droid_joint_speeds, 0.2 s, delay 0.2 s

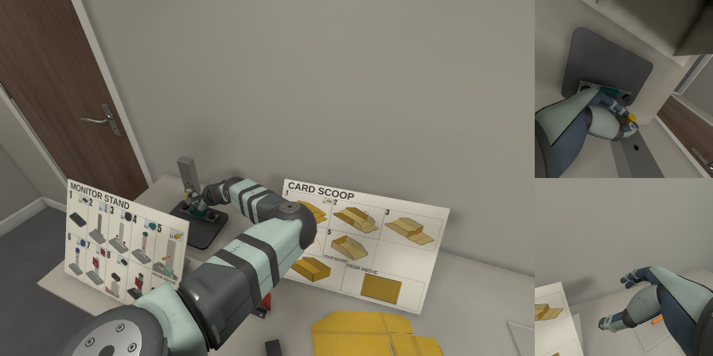R joints 156 19 0 108 -10 3 30, 600 -200 349, 31 64 -70, 90 -44 0, 67, tips 13 -1 105, 20 79 106, 5 79 105, -8 34 55. L joints 85 -6 -74 89 -22 -5 -79, 404 646 146, -4 100 -1, -1 1 100, 5, tips 13 -27 105, 13 -51 105, 6 -38 52, -8 -36 47. Torso joints 737. Base. Head 40 39. Camera 120 56 702, 59 50 -63, 65 -76 0

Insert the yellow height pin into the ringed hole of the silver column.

[0.00, 0.00, 0.00, 0.00, 0.00, 0.00, 0.00, 0.10, 0.000, -0.021, 0.000, 0.000, 0.024, 0.000, 0.000, 0.018, 0.000, 0.000, 0.000, 0.000, 0.00, 0.01, 0.00, -0.02, 0.00, -0.01, 0.00, 1.00, -0.002, 0.016, 0.006, -0.005, -0.024, 0.009, 0.000, 0.000, 0.000, 0.000, 0.000, 0.000, 0.000, 0.000, 0.000, 0.00, 0.00, 0.00]
